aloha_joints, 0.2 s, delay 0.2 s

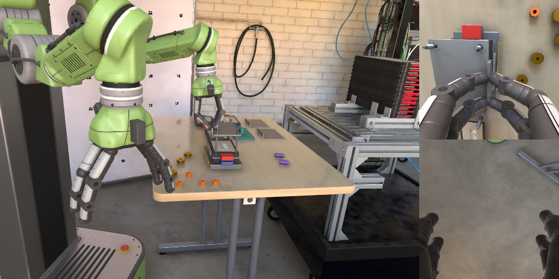R joints 34 -21 76 54 125 141 39, 411 -423 839, 0 0 -100, 61 79 0, 126, tips 18 -74 147, 18 74 147, -18 74 147, -18 -74 147. L joints -20 -31 85 50 37 -120 77, 467 78 821, 13 3 -99, -95 -29 -13, 0, tips 18 6 146, 18 -7 146, -18 -7 146, -18 7 145. Torso joints 662. Base. Camera 606 -846 1099, -14 93 -33, 98 17 5
[-0.344, -0.543, 1.476, 0.877, 0.639, -2.093, 1.336, 0.00, 0.018, 0.006, 0.146, 0.018, -0.007, 0.146, -0.018, -0.007, 0.146, -0.018, 0.007, 0.145, 0.600, -0.362, 1.321, 0.951, 2.189, 2.459, 0.679, 1.00, 0.018, -0.074, 0.147, 0.018, 0.074, 0.147, -0.018, 0.074, 0.147, -0.018, -0.074, 0.147, 0.662, 0.000, 0.000, 0.000]

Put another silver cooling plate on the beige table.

[-0.344, -0.522, 1.504, 0.925, 0.735, -2.254, 1.426, 0.00, 0.018, -0.017, 0.132, 0.018, 0.027, 0.123, -0.018, 0.025, 0.125, -0.018, -0.024, 0.125, 0.599, -0.372, 1.348, 0.929, 2.197, 2.447, 0.688, 1.00, 0.018, -0.074, 0.147, 0.018, 0.074, 0.147, -0.018, 0.074, 0.147, -0.018, -0.074, 0.147, 0.661, 0.000, 0.000, 0.000]
